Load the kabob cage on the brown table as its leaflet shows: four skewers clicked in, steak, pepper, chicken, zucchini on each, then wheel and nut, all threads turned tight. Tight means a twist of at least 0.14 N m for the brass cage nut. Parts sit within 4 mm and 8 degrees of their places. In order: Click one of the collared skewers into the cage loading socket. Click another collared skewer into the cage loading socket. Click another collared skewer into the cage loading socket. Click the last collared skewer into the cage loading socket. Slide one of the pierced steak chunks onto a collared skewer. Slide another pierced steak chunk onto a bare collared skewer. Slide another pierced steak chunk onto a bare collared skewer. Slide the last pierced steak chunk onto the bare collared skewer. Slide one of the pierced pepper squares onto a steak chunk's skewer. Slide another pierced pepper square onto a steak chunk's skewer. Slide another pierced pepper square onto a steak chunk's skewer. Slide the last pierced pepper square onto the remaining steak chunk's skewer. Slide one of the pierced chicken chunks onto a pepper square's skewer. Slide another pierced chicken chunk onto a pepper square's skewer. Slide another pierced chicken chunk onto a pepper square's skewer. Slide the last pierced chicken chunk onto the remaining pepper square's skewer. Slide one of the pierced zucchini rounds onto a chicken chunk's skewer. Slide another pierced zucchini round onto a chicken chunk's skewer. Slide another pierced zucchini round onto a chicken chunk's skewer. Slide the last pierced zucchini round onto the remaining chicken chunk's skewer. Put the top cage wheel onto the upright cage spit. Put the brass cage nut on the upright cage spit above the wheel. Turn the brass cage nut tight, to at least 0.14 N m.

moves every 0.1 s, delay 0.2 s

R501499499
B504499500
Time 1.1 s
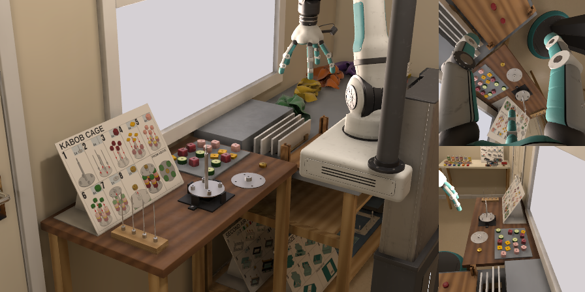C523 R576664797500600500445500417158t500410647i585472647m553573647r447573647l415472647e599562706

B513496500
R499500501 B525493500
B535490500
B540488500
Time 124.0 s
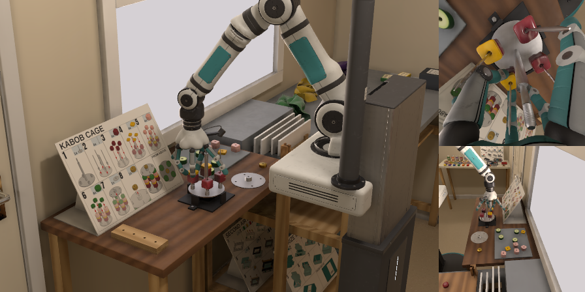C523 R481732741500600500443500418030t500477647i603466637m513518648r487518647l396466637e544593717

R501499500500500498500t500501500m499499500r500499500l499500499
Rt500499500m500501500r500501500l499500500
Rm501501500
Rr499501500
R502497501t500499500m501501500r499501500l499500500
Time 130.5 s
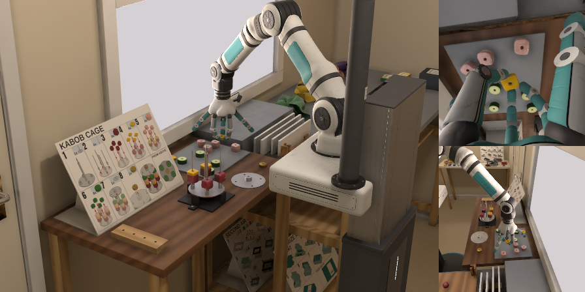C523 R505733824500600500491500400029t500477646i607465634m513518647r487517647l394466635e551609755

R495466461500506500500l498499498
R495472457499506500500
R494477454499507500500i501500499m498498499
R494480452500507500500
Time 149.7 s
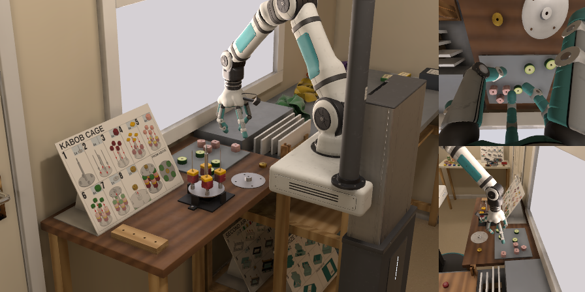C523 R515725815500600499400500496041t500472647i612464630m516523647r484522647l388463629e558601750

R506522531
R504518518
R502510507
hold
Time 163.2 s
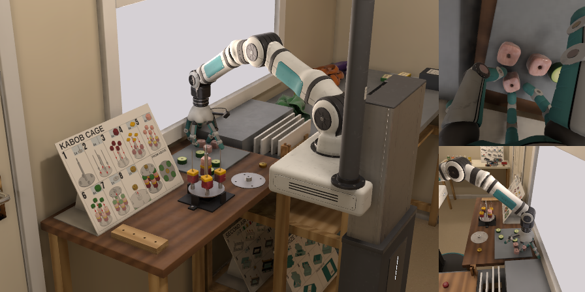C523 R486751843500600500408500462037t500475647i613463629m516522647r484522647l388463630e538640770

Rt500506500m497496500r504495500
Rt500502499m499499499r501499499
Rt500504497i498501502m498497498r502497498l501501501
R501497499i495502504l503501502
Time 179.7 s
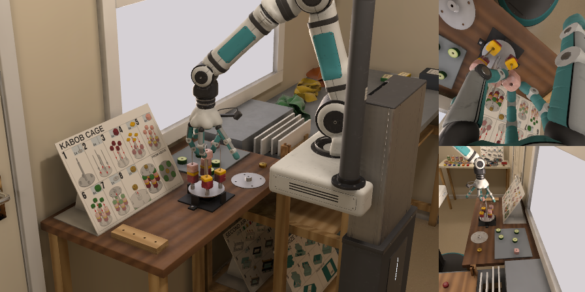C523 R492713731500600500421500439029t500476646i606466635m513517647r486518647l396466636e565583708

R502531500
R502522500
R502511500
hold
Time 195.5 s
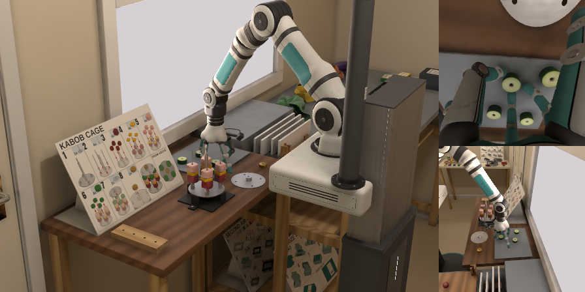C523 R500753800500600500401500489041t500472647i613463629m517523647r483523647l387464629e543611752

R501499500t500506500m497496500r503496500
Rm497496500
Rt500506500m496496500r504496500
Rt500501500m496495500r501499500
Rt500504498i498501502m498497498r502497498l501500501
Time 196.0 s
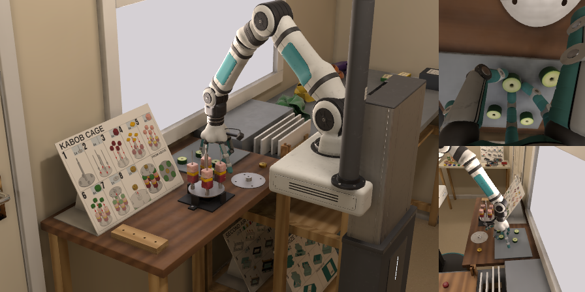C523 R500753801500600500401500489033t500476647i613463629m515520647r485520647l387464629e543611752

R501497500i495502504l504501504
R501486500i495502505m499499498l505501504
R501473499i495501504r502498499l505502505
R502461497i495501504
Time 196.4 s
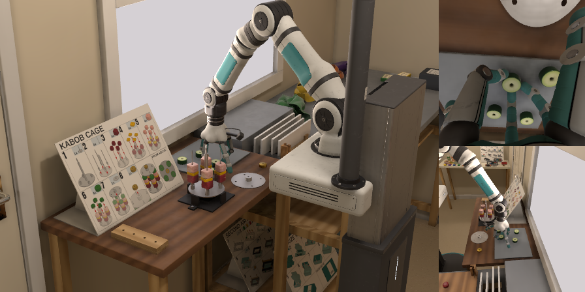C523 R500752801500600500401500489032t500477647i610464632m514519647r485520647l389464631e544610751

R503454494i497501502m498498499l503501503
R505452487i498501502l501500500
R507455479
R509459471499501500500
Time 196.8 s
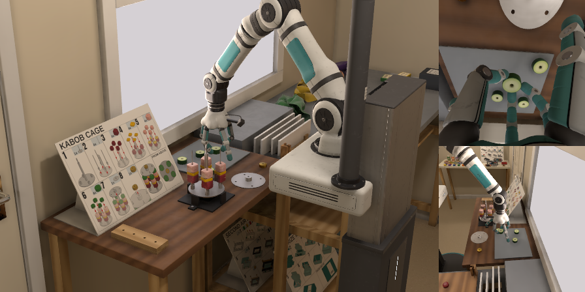C523 R500734799500600500401500489032t500477647i605466636m514520647r485520647l393466635e551599742

R509463465t500503499i500500499l497499497
R508469460
R506474456i500500499
R504478453
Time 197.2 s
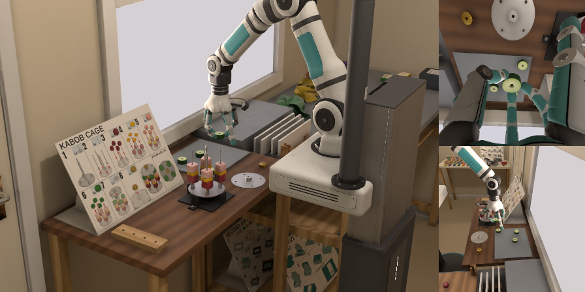C523 R504717785500600500401500489032t500477647i604466637m514520647r485520647l397467638e561589727

R501482452
R497486451
R493489450
R489491451499501500500
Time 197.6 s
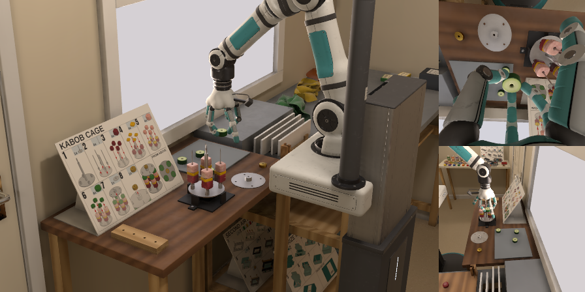C523 R504708764500600500401500490032t500477647i604466636m514520647r485520647l397467638e570583714

R485493452
R481496454
R481498458
R484499469
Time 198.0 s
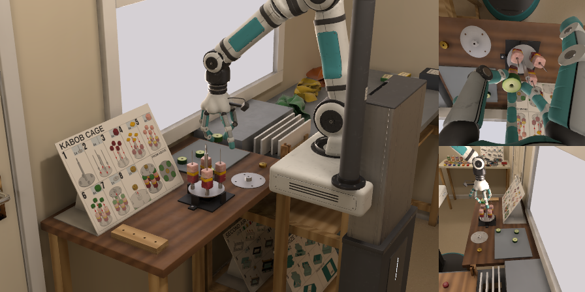C523 R499705743500600501400500490032t500477647i604466636m514520647r485520647l397467638e573582708

R489500480
R494500491
hold
hold
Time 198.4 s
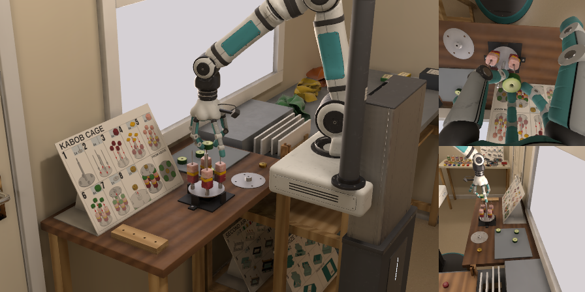C523 R492705731500600500400500490032t500477647i604466636m514520647r485520647l397467638e571582706

hold
hold
hold
R502499501
hold
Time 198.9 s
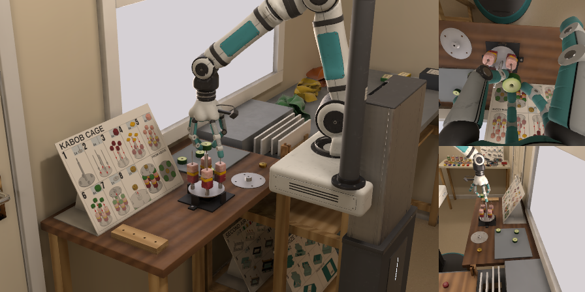C523 R492705730500600500400500490032t500477647i604466636m514520647r485520647l397467638e571582706

hold
hold
R502507500
R502514500500501500500
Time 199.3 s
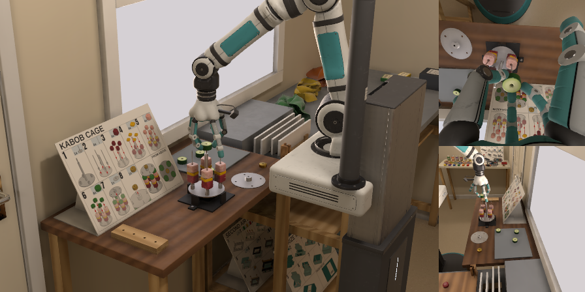C523 R492705731500600500400500490032t500477647i604466636m514520647r485520647l397467638e571582706

R501515501
R501514501
R502519501
R502524500
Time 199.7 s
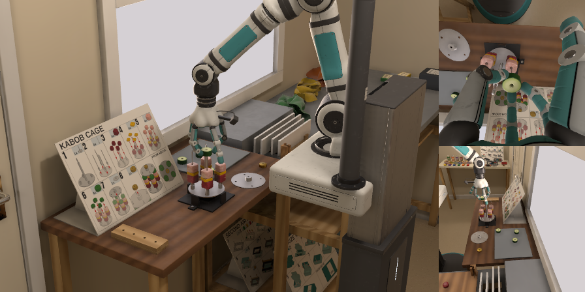C523 R492711731500600500400500491032t500477647i604466636m514520647r485520647l397467638e567583708

R501525500
R501522501
R502513501
hold
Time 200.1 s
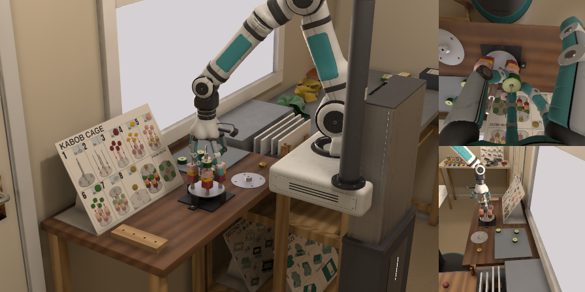C523 R492722731500600500400500491032t500477647i604466636m514520647r485520647l397467638e559585710

hold
hold
R501499500501500500500t500502499i500500501m499498499r501498499l496499497
R501499500502500500500t500501500m500499500r500499500l499500499
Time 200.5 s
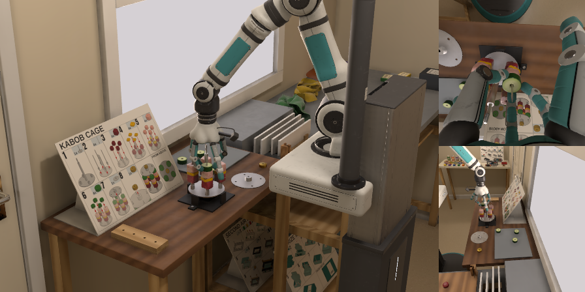C523 R493723731500600500400500491032t500477647i604466636m514520647r485520647l397467638e559586710

Rt500499500i499500500m500501500r500501500l501500500
Ri500500499m500501500r500501500l501500500
Rt500499500i500500499m501501500r499501500
R501497500t500499500m501501500r499501500
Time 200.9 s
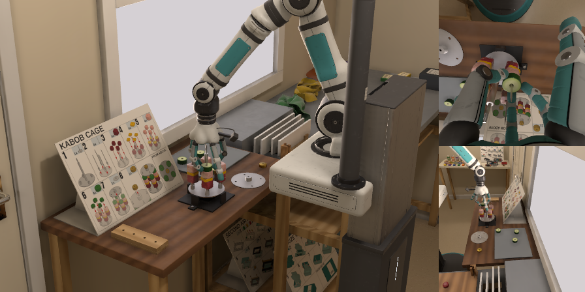C523 R492723731500600501400500491034t500476647i603466636m515521647r485521647l401468640e559585710

R501486500t500497500m502503500r498503500
R501474501t500495500i503499498l493498495
R500465506i504499497m501501500r499501500l489497492
R498464514i505499497l492497494
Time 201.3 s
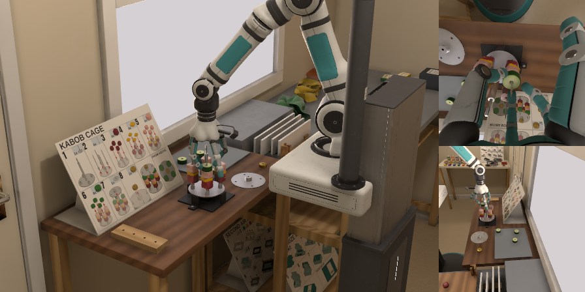C523 R492717731500600502400500491040t500473647i604466635m517523647r483523647l401468640e563584709

R493472528t500500499i504499497
R488481541500501500500i504499497l496499496
R486489548i503499497l496499496
R486495550500501500500i503499498l494498495
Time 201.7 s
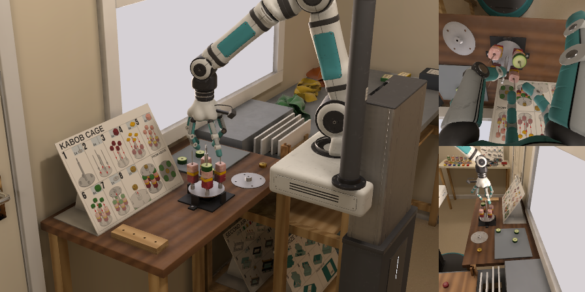C523 R489705742500600501400500492042t500471647i610465631m517523647r483523647l393465634e566583710

R486499549
R487501549500501500500
R487504549
R487508548
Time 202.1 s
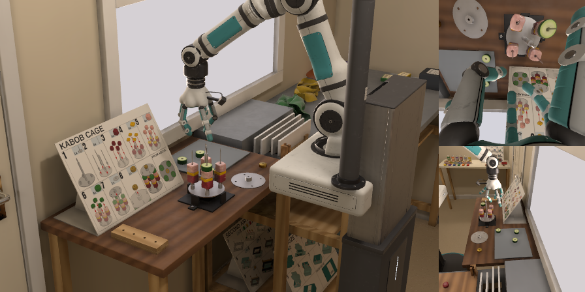C523 R482704764500600500400500493041t500471646i613463629m517523647r483523647l387463629e557588719

R487511547501501500500
R487514546
R488519544500501501500
R489525542500501501500
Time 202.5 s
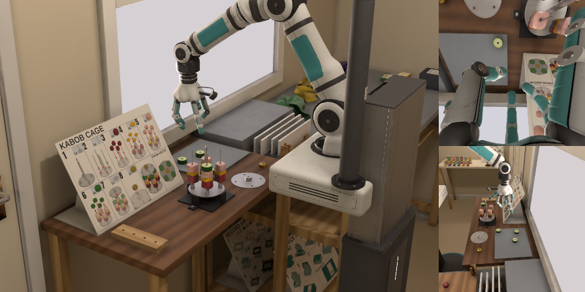C523 R476709785501600500400501494041t500471646i613464629m517523647r483523647l387463629e547596732

R490531538
R491535533
R493540524501501501500
R496541516
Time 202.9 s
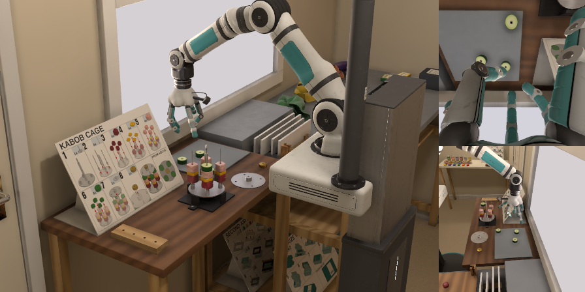C523 R471722802501600499400501495041t500471646i613464629m517523647r483523647l387463629e538609744

R498534508
R500524503
R501511500
R501502500500500500500
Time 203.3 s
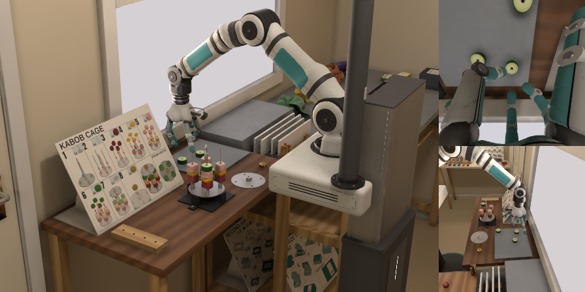C523 R469738807500600500400500496041t500471646i613464629m517523647r483523647l387463629e533619750

hold
hold
R501510499
R501521499
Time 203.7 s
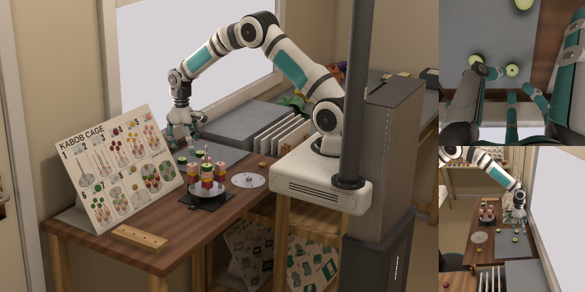C523 R469738807500600500400500496041t500471646i613464629m517523647r483523647l387463629e533619750

R500525500
R500522500
R501519500
R502515500
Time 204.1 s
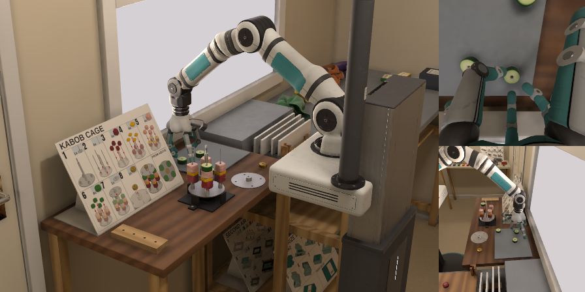C523 R469748807500600500400500496041t500471646i613464629m517523647r483523647l387463629e530625752

R501508500
hold
hold
hold
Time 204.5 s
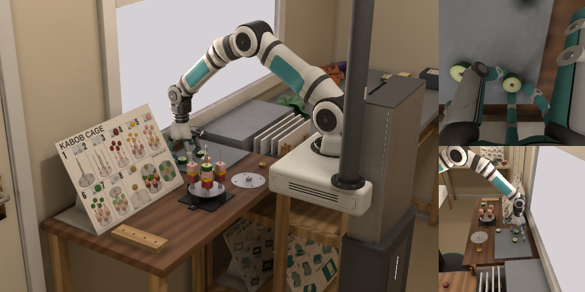C523 R469753807500600500400500496041t500471646i613464629m517523647r483523647l387463629e529627753

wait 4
Rt500503500m497497499r503496499
Rt500505500m496495499r504495499
R501499499m497496500
Rt500505500m498496500r503496500
Rt500501500m500499500r501500500
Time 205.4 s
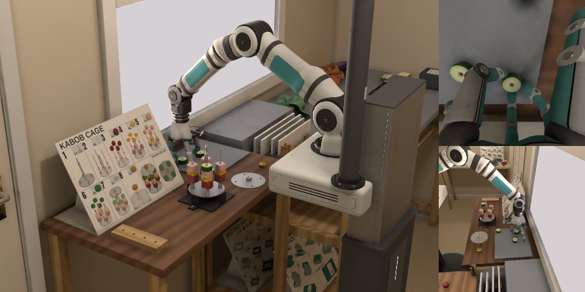C523 R469753807500600500400500496033t500475647i613464629m514520646r486520646l387463629e529627753

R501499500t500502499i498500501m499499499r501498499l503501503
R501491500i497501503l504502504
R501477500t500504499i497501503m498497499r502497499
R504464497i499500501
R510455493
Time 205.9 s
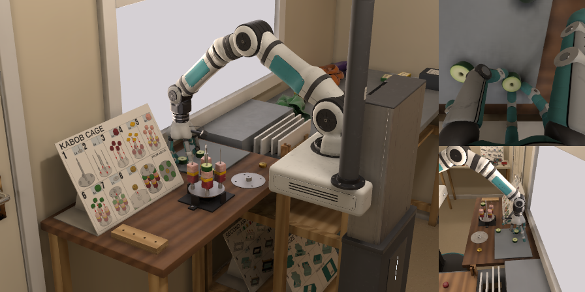C523 R469750806500600500400500496032t500476647i609465633m514519647r486519647l390464632e530624752

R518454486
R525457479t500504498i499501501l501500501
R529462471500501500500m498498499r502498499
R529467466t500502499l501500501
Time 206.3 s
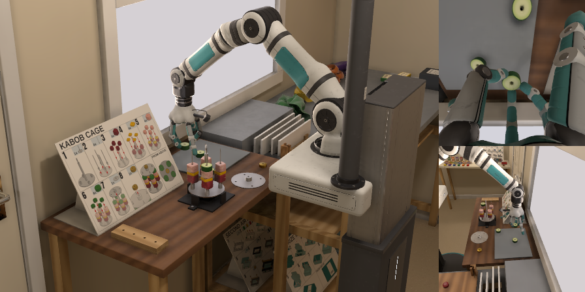C523 R474732802500600500400500496027t500478646i609464633m513517646r487518646l391465633e539609745

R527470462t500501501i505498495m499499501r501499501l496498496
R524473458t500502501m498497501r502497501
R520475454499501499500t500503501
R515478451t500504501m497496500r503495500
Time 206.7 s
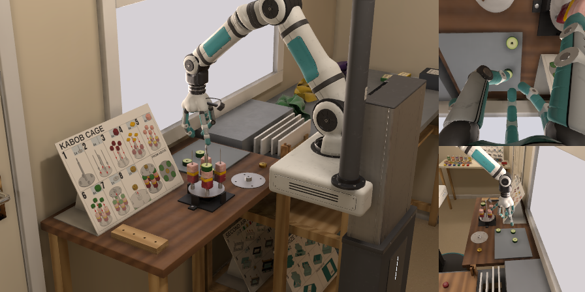C523 R486717787499600501400499497024t500481646i610465632m511516646r488516647l391464632e552594731

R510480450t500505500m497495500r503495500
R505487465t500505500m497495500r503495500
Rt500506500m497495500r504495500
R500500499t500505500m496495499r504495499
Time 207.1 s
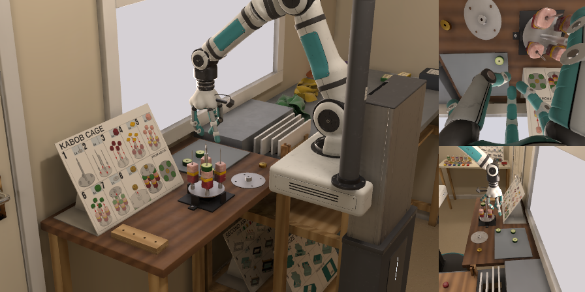C523 R492708766500600501400500498013t500486647i613463629m508512647r492511647l389464631e561586719

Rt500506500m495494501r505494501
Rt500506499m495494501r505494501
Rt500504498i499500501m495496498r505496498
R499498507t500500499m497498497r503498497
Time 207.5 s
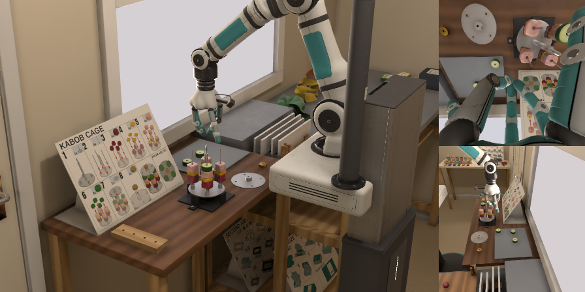C523 R491708765500600500400500498002t500493647i613463629m507507649r493507650l389464631e561586719

R493496519500499500500t500491500m503507499r497507498
R486499532t500482500i501500500m508515498r492514499
R482506541500498500500t500482500m510517500r490517500l497499497
R481513545t500487500m508513499r492513499
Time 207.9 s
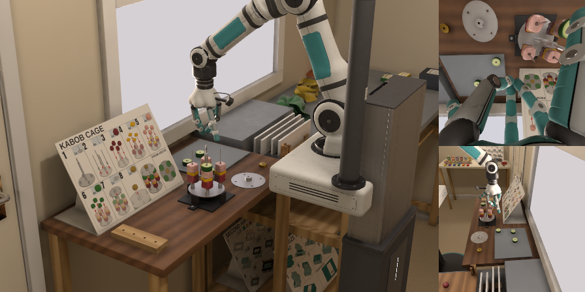C523 R489707770500600500400500497006t500488647i612463630m508508648r493508648l389464631e557589723

R481519544500498501500
R483526540r498503499
R485532536501499501500
R487538529
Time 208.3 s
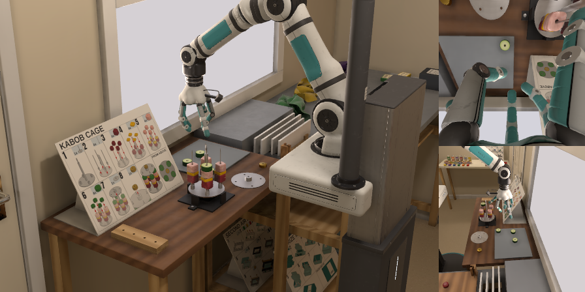C523 R480714789500600499400500494039t500472647i612464630m516523647r484522647l388463630e545599736

R491543522501499501500
R495539513
R498530506
R500518502
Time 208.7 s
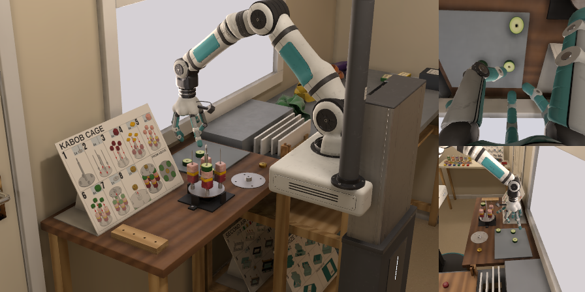C523 R474732801500600499400500493041t500472647i612464630m517523647r484523647l388463630e537612746

R502507500
hold
hold
hold
